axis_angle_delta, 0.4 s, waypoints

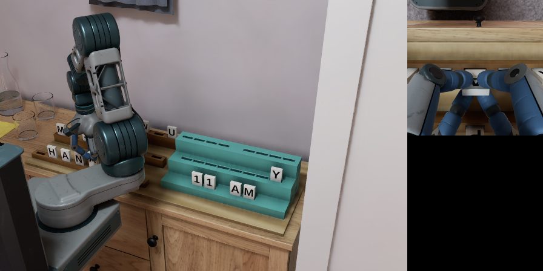R 372 154 83, 0 0 -100, 70 72 0, 15, tips 0 -17 157, 17 0 157, 0 17 157, -17 0 157. Base. Camera -654 -722 917, 78 36 -51, 42 -91 -1

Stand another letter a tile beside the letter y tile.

position: 0.0 0.0 4.6; gripper: 0.0; thumb: 0.0 0.7 -0.4; index: -1.0 0.0 -0.6; middle: 0.0 -1.0 -0.5; ring: 1.2 0.0 -0.6
base: 0.0 0.0 0.0
